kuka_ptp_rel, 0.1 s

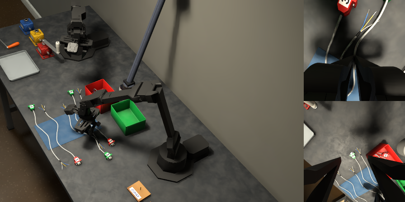R joints 66 -6 100 -3 88 13, 201 -183 207, 3 -5 -100, -79 61 -6, 53. L joints 52 20 102 -1 63 -8, 309 160 28, -4 7 -100, 86 51 0, 3. Camera 873 1291 1495, -45 -56 -70, -83 55 9

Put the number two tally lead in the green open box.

L: PTP_REL {A1 0.00, A2 -1.81, A3 -3.16, A4 0.16, A5 4.85, A6 -1.42}
L: GRIP(0.0)
